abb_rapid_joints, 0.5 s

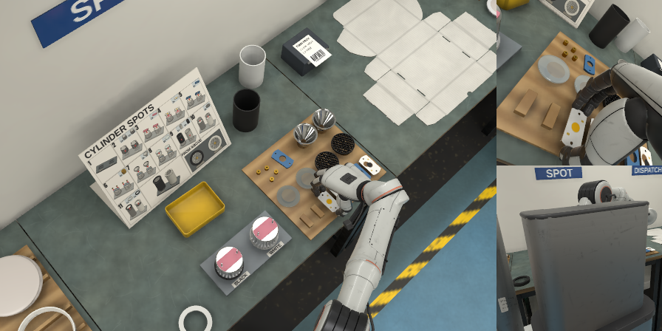R joints 75 27 85 23 66 -103, 354 -577 22, 1 -1 -100, 98 -18 2, 66, tips 21 23 177, 34 110 178, 9 110 178, -14 57 86, -30 57 78. Torso joints 325. Base. Camera 156 124 1566, 27 -36 -89, -75 -66 4
MoveAbsJ [74.7,27.3,85.3,23.4,66.0,-102.7], vmax, fine, tool0;
g_MoveTo 65.6;
Set_thumb [21.2,22.7,176.6];
Set_index [34.0,109.5,177.9];
Set_middle [8.9,109.7,178.0];
Set_ring [-13.7,57.3,86.1];
Set_little [-29.9,57.3,77.7];
Set_torso [325.2];
Set_base [0.0,0.0,0.0];

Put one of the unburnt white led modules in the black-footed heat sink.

MoveAbsJ [74.6,26.1,85.0,22.4,66.8,-101.0], vmax, fine, tool0;
g_MoveTo 50.6;
Set_thumb [21.4,33.3,175.6];
Set_index [33.5,104.4,177.2];
Set_middle [8.9,104.2,177.0];
Set_ring [-14.6,58.9,80.2];
Set_little [-30.4,59.0,73.0];
Set_base [0.0,-0.1,0.0];
